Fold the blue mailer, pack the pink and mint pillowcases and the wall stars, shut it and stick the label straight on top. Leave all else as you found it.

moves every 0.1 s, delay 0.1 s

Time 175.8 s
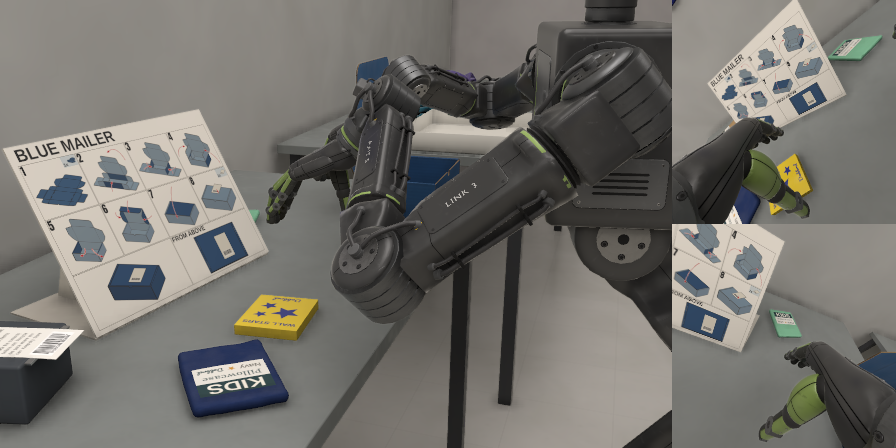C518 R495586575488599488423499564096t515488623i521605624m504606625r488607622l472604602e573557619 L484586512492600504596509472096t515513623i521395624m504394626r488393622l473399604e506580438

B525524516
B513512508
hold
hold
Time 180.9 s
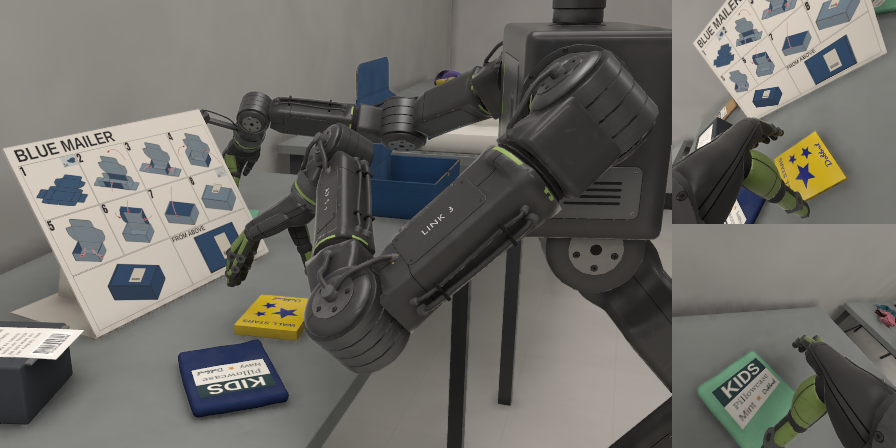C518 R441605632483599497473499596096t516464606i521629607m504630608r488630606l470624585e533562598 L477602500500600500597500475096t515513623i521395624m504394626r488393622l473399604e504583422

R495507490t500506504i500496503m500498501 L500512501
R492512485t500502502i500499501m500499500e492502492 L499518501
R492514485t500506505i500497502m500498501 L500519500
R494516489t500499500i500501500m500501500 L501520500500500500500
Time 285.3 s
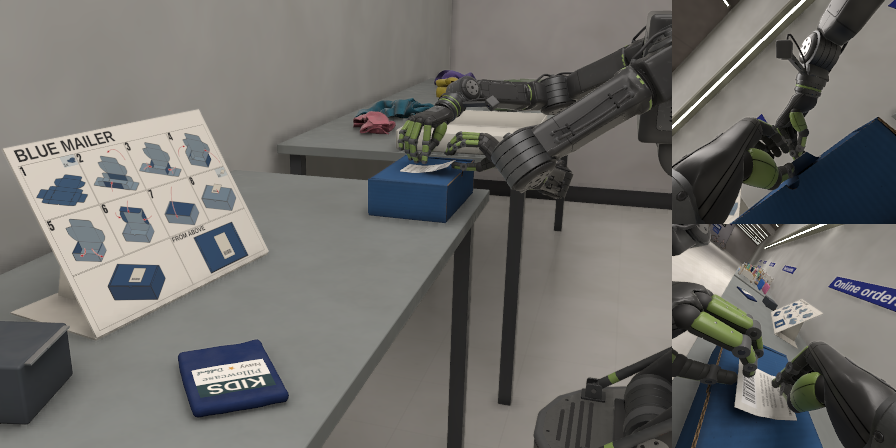C518 R551594659471591469437458435000t514551617i524547625m503549625r487551622l472576609e645567726 L567593653415538536532592479015t515462624i521433622m504431621r488429622l473427609e583573565

R507505497500499500500
R502509499
R501511499t495491502i503505501
R501508499i503506502
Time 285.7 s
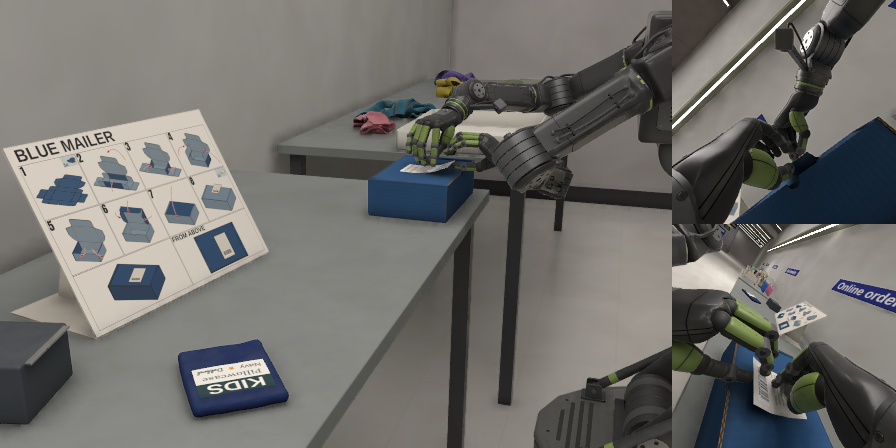C518 R554597658471591469438458434000t514550617i524546624m504548625r487551622l472576609e647569726 L567593652415538536532592479015t515462624i521433622m504431621r488429622l473427609e583573565

hold
R501500500t495491503 L501499500500500501500
R501493500 L501499499
R504488499 L502499499501500502500
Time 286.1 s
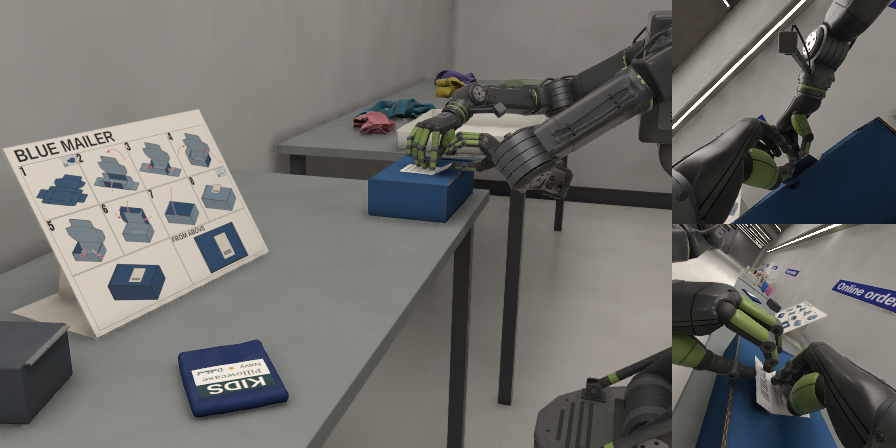C518 R554597658471591469438458434000t515548617i527552626m504548624r487551622l472576609e647568726 L567593653414537536531593479015t515462624i521433622m504431621r488429622l473427609e583573565

R508487497500499500500 L503499499501500503500e504506497
R512491494500498500500i498499500 L503499499501500503500e506508495
R514495493500497500500i497498499 L503499498501500502500e505508495
R512500495 L502499499501500502500e504506497
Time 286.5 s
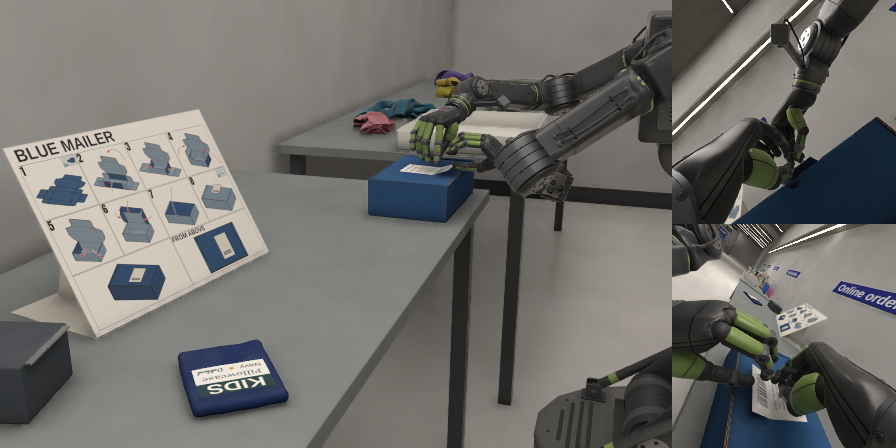C518 R557593656472591468440458433000t515547617i526552626m504547624r487551622l472576609e648567728 L568593652413534536528594480015t515462624i521433622m504431621r488429622l473427609e585576563

R507505497500499500500m500502501 L502499499501501502500
R503507499t494494502 L502498499501500502500
R501508499t494486503i500501500m500503501l500495500 L503498499501500502500
R501507499 L503498499501500502500
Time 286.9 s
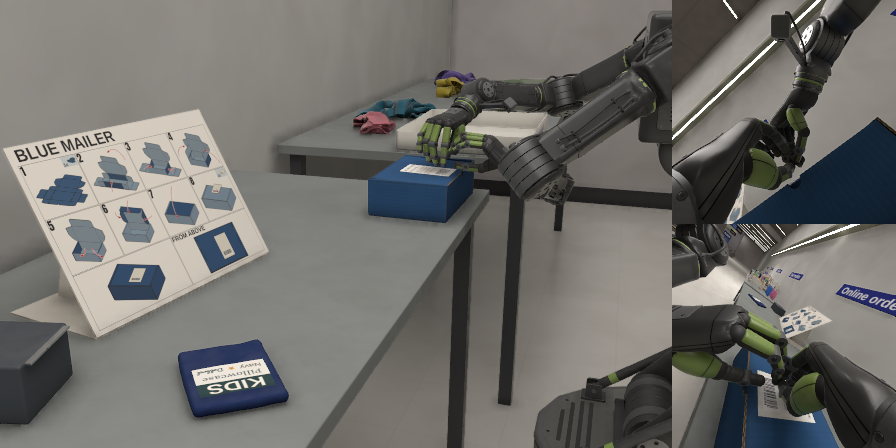C518 R560595656472591468441458432000t515547617i525551626m504547624r487551622l472576609e649569728 L568593652412531537525595481015t515462624i521433622m504431621r488429622l473427609e585577563

R502507499l500495500 L502498499501500503500e503504499
R501505499t496492502i499500501l500495500 L502498499e504505498
R501504500t499494502l500495500
Rt500494503i498499500l500495500
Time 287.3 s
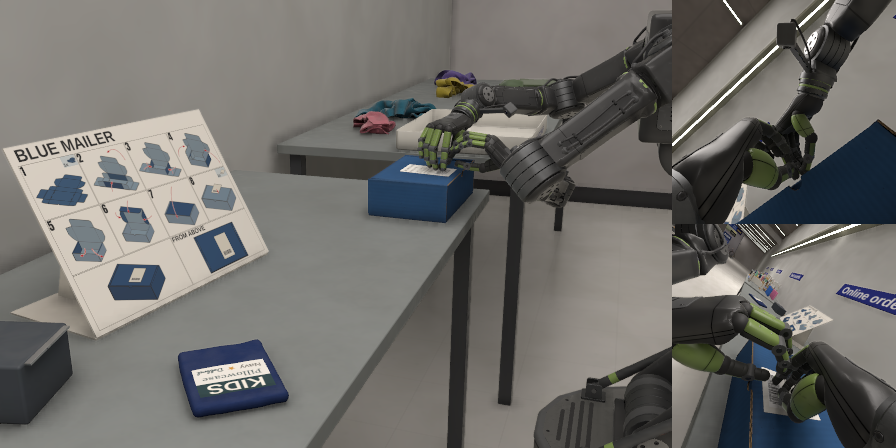C518 R560597655472590468441457432000t510538619i524552626m504550625r487551622l472569609e650569728 L569592652411528537522596482015t515462624i521433622m504431621r488429622l473427609e586578562

Rt502496502i498496498m500499499l501488500
Rt503507499i498490496m501496498l501486500
Rt504517494i498486494m501493497
Rt504519492i498487494m501493496
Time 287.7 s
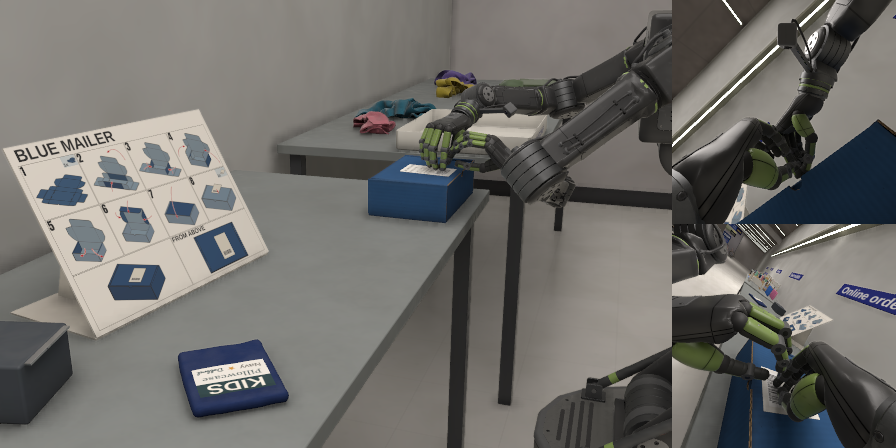C518 R560597656472590468441457432000t512541619i522546624m504549624r487551622l472556610e650569728 L569592652412528537523596482015t515462624i521433622m504431621r488429622l473427609e586578562

Rt504517493i496491495
Ri497493496 L500499499
Rt506516494i500491496
Ri499492496
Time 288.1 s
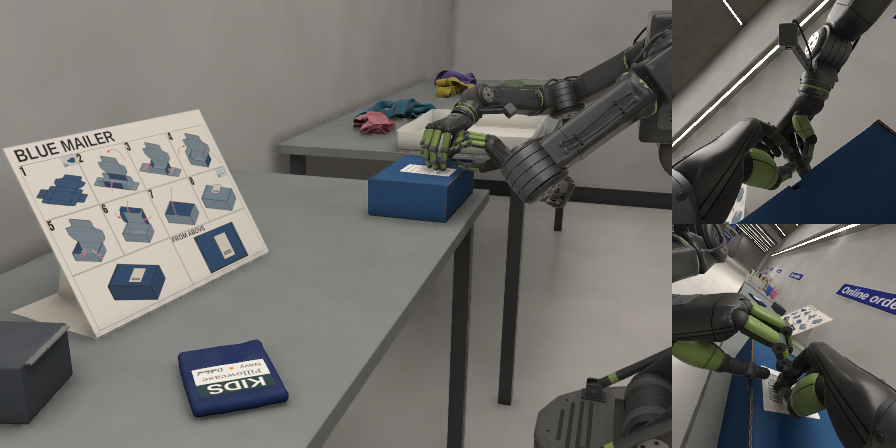C518 R560597656472590468441457432000t511544619i520543622m505550624r487551622l473553609e650570728 L569592652412528537522596482015t515462624i521433622m504431621r488429622l473427609e586578562

Ri500491495
R501499499t507515494 L503498497t500515501i500494504m500496504r500497500l500497500
R501484503501500499500t506506498i501501500m499500499r500506500l499506501 L513495489t500519501i500492504m500494504r500495500l500495500e507508488
R501467509t503487503i502520504m499513501r500514501l498516501 L521491480500500499500e511510480
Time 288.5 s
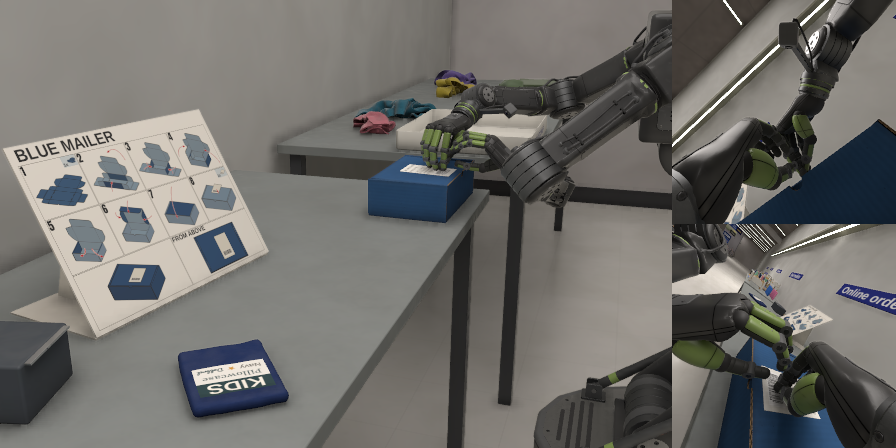C518 R560597656472591468441458432000t511545619i521543622m505551625r487551622l473553609e650568728 L570592651411528537522596482025t515469625i521430624m504428624r488428622l473426609e587580560

R506463520502501499500t502473505i503531505m499523501r500518500l499519500 L518489471500500496500e507502473
R512470530504502497500t501473505i503527503m500522502r500518500 L509490466500499494500e507497465
R514476535504502496500t501482502i500516500m500513500r500512499l501508499 L502492463499499493500e510494459
R514478537504502496500l501507499 L498492462499499492500
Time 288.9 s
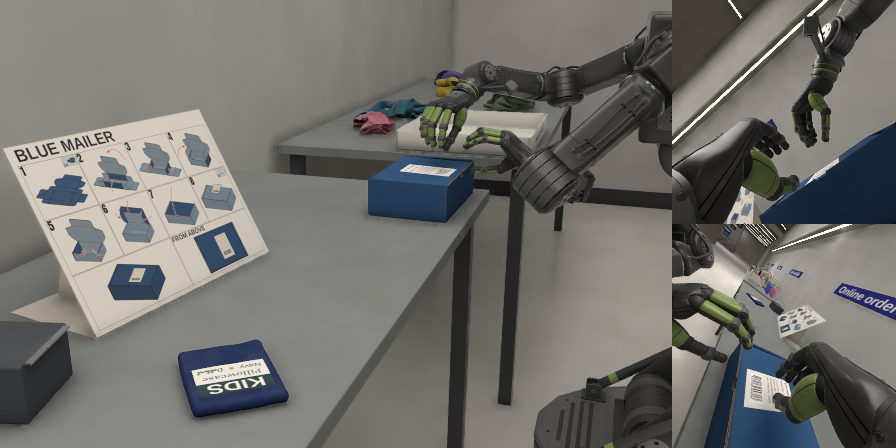C518 R563583666474593472438462431036t513522624i523572627m504573627r487572622l472572610e654560735 L576588638413534537529594482040t514481625i521426626m504425625r488425622l473423609e591579545

R515481537504502496500t501498500 L496492463499499492500
R515480538504502496500t501500500 L497492463500499492500
R515480538504502496500e517481514 L497492463500499492500
R514481535504502496500i499500499 L497492465499499493500
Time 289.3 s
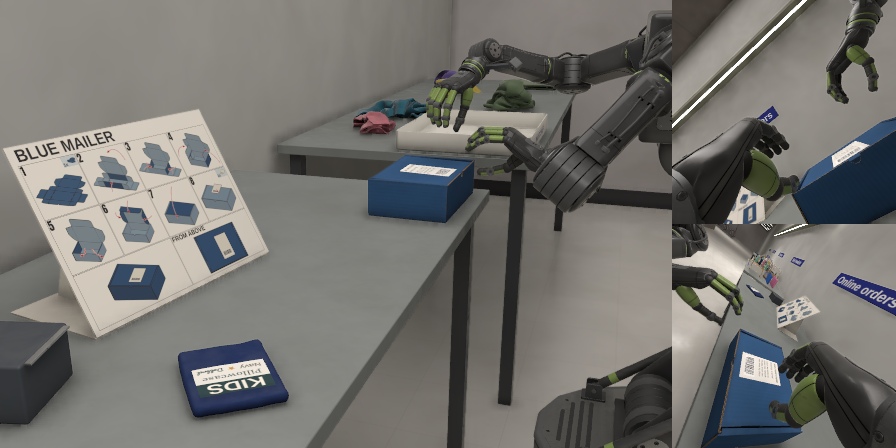C518 R570575683479595478434470432042t514518624i522575626m504575626r487575621l472578609e661552742 L574586622418545535541589481040t514481625i521425626m504425625r488425622l473423609e594570528

R509488521 L498495478499499496500
R503495507501501499500t501500501
hold
L501499500
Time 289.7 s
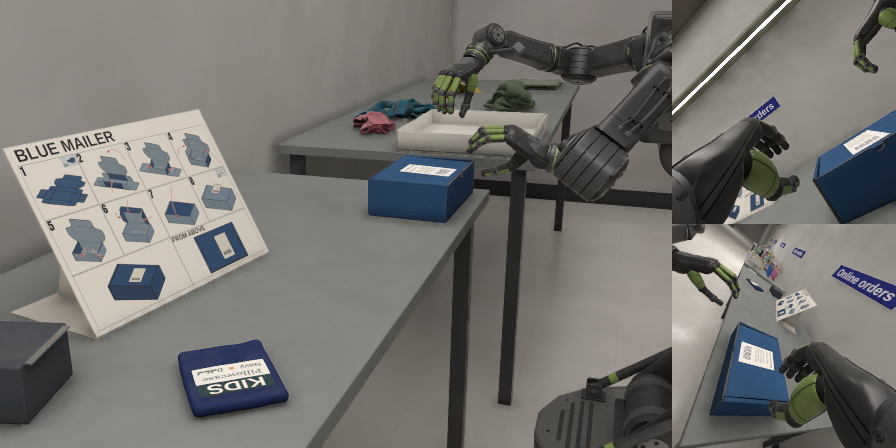C518 R573571691482597482431474432042t515518624i521575625m504575626r487575621l472578609e664550744 L573584614420550534546587480040t514481625i521425626m504425625r488425622l473423609e596566522

hold
hold
hold
hold
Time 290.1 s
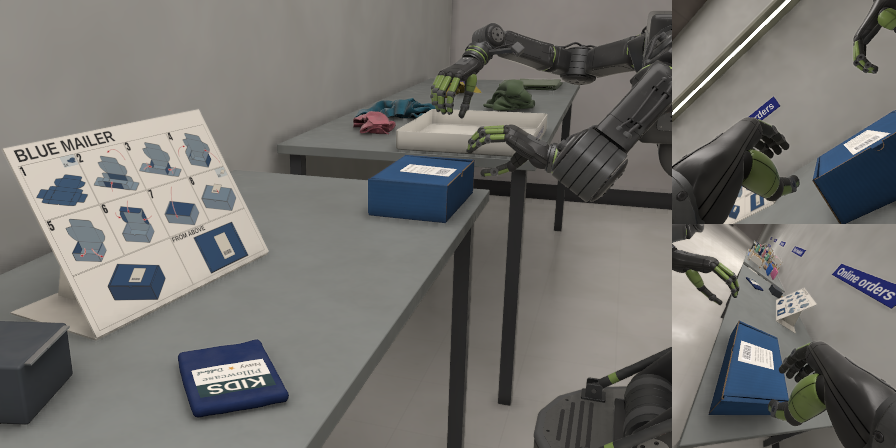C518 R573571691482597482431474432042t515518625i521575625m504575626r487575621l472578609e664550744 L573584614420550534546587480040t514481625i521425626m504425625r488425622l473423609e596566522

L501500500
hold
hold
hold
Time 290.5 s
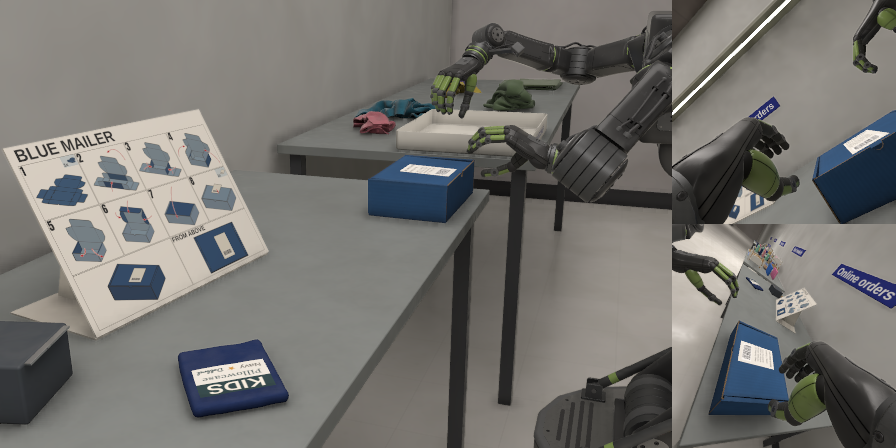C518 R573571691482597482431474432042t515518625i521575625m504575626r487575621l472578609e664550744 L573585614420550534546587480040t514481625i521425626m504425625r488425622l473423609e596567522

hold
hold
hold
hold
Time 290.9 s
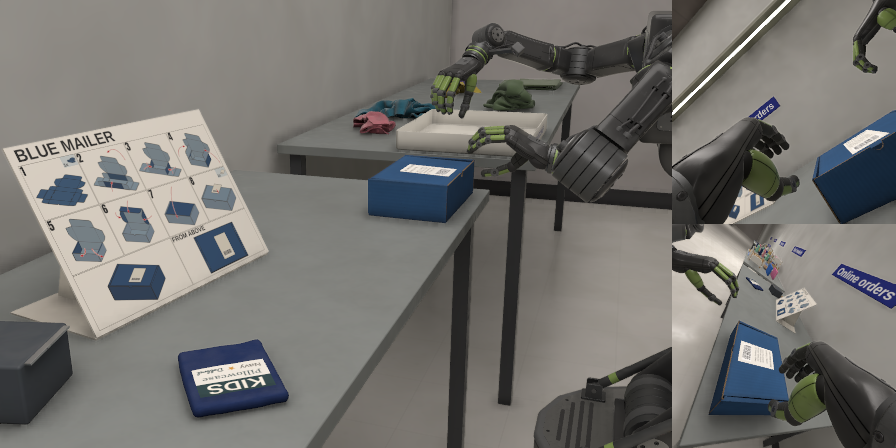C518 R573571691482597482431474432042t515518625i521575625m504575626r487575621l472578609e664550744 L573585614420550534546587480040t514481625i521425626m504425625r488425622l473423609e596567522

hold
hold
hold
hold
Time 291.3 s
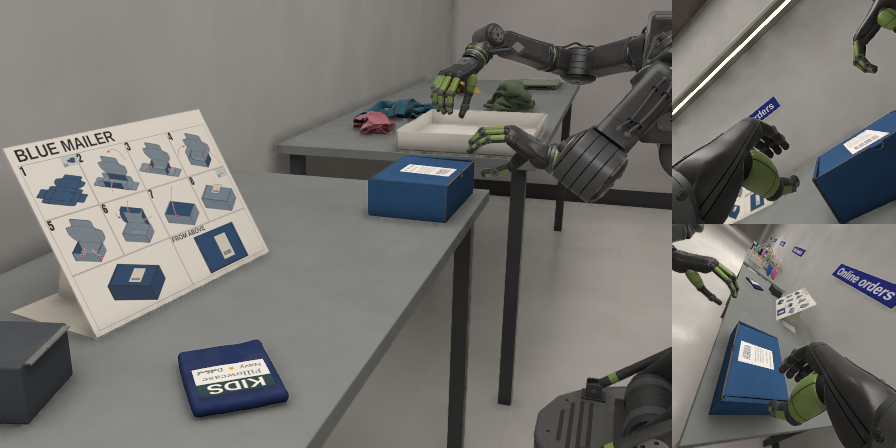C518 R573571691482597482431474432042t515518625i521575625m504575626r487575621l472578609e664550744 L573585614420550534546587480040t514481625i521425626m504425625r488425622l473423609e596567522

done
